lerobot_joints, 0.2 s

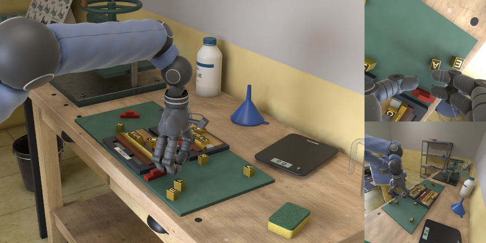R joints 22 133 -26 115 -73 36 -75, 399 -726 942, 1 1 -100, -100 4 -1, 20, tips 0 -23 158, 15 20 159, -15 19 160. Torso joints 399. Base. Camera -680 -1281 1626, 81 41 -42, 45 -89 1
{"j1.pos": 21.6, "j2.pos": 133.1, "j3.pos": -25.6, "j4.pos": 115.0, "j5.pos": -72.7, "j6.pos": 36.3, "j7.pos": -74.7, "grip.pos": 13, "thumb_x.pos": 0.0, "thumb_y.pos": -22.7, "thumb_z.pos": 157.5, "index_x.pos": 15.2, "index_y.pos": 19.8, "index_z.pos": 159.5, "middle_x.pos": -15.2, "middle_y.pos": 19.4, "middle_z.pos": 159.6, "t1.pos": 399.2, "forward.pos": 0.0, "left.pos": 0.0, "turn_left.pos": 0.0}

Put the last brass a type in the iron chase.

{"j1.pos": 21.8, "j2.pos": 135.4, "j3.pos": -29.7, "j4.pos": 114.9, "j5.pos": -70.0, "j6.pos": 36.3, "j7.pos": -68.8, "grip.pos": 11, "thumb_x.pos": 0.0, "thumb_y.pos": -21.7, "thumb_z.pos": 157.7, "index_x.pos": 15.2, "index_y.pos": 19.3, "index_z.pos": 159.3, "middle_x.pos": -15.2, "middle_y.pos": 18.9, "middle_z.pos": 159.5, "t1.pos": 399.3, "forward.pos": -0.1, "left.pos": 0.0, "turn_left.pos": 0.0}
